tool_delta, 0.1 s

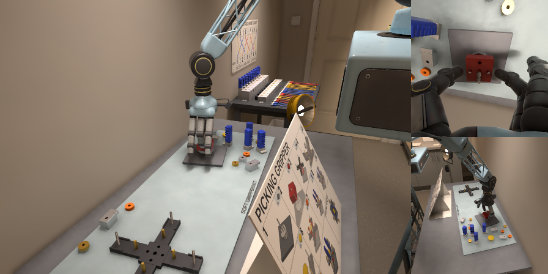R -18 420 869, 0 100 -1, -20 0 -98, 63, tips 0 -45 172, 30 101 174, 0 41 173, -30 101 174. Camera 505, -2 43 90, 100 4 0

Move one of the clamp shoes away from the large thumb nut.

R512504482500500505495t500503495i500515490m500498495r500515490
